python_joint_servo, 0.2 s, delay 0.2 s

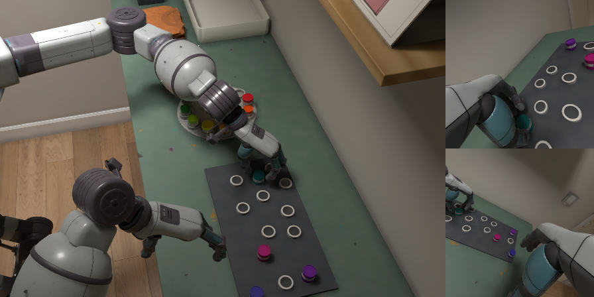R joints 99 60 -34 123 -115 101 -135, 680 -306 227, 0 0 -100, 100 0 0, 119, tips 21 -14 152, 30 130 154, 6 130 155. L joints 121 33 -83 92 59 -68 49, 886 30 58, 0 0 -100, -97 26 0, 39, tips 21 -28 153, 34 -88 155, 9 -88 154. Torso joints 280. Base. Camera 732 -805 1088, 4 67 -74, 100 -6 0
right.servo_j([1.732, 1.047, -0.591, 2.139, -2.008, 1.755, -2.348])
right.gripper.move(0.119)
right.move_thumb(0.021, -0.014, 0.152)
right.move_index(0.030, 0.130, 0.154)
right.move_middle(0.006, 0.130, 0.155)
left.servo_j([2.110, 0.568, -1.456, 1.602, 1.024, -1.181, 0.847])
left.gripper.move(0.039)
left.move_thumb(0.021, -0.028, 0.153)
left.move_index(0.034, -0.088, 0.155)
left.move_middle(0.009, -0.088, 0.154)
torso.move(0.280)
base.move(0.000, 0.000, 0.000)

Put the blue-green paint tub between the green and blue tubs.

left.servo_j([2.101, 0.570, -1.482, 1.601, 1.011, -1.154, 0.861])
left.gripper.move(0.028)
left.move_thumb(0.021, -0.033, 0.153)
left.move_index(0.034, -0.081, 0.155)
left.move_middle(0.009, -0.082, 0.154)
